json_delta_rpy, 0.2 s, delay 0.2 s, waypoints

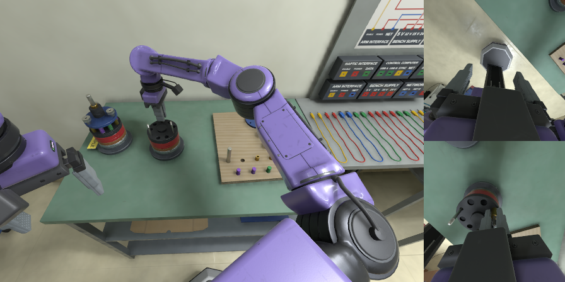R 658 -186 133, 0 0 -100, 75 -66 0, 13. L 349 85 307, 0 0 -100, 0 -100 0, 94. Base. Head -34 49. Camera 115 -44 591, 55 -37 -75, -57 -83 0

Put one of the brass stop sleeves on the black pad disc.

{"right": {"position": {"x": -0.7, "y": 0.5, "z": -0.2}, "rotation": {"roll": 0.0, "pitch": -0.1, "yaw": 0.0}, "grip": 0.23}, "left": {"position": {"x": -0.2, "y": -0.1, "z": 0.1}}, "base": {"forward": 0.7, "left": 0.0, "turn_left": -0.1}, "head": {"pan": 0.3, "tilt": -0.1}}
